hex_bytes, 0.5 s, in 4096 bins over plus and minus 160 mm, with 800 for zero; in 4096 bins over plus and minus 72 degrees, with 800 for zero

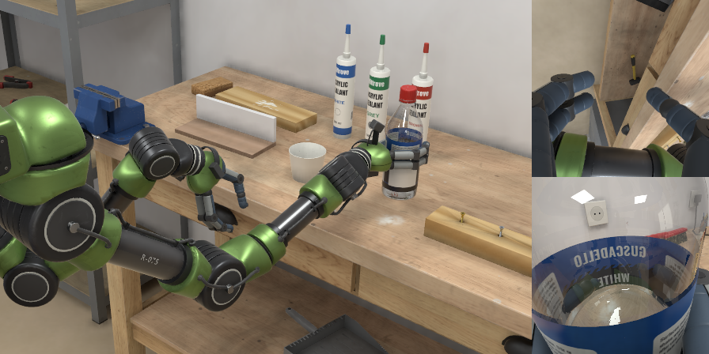R 337 742 1565, 94 -1 35, 35 0 -94, 15, tips 0 -20 142, 12 12 142, -12 12 142. L -59 816 1407, 46 88 10, 51 -36 78, 50, tips 0 34 145, 12 -33 147, -12 -34 146. Camera 1772, 0 46 89, 100 -1 0

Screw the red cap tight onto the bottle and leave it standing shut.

637852969800800800FDF8008008008008008008008008007FF800800800800800993800800800800800800800800800
